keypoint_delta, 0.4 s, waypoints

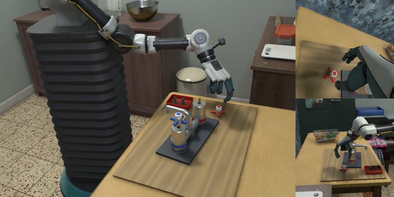R 240 577 1001, 0 100 0, 56 1 -83, 59, tips 15 10 125, 24 83 126, 6 84 126, -10 40 66, -22 39 60. Base. Camera 682, -3 50 87, 100 7 0

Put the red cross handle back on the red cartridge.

R501504501496500503503500497t500500500i500501500m500500500r500500500l500500500 B500500500
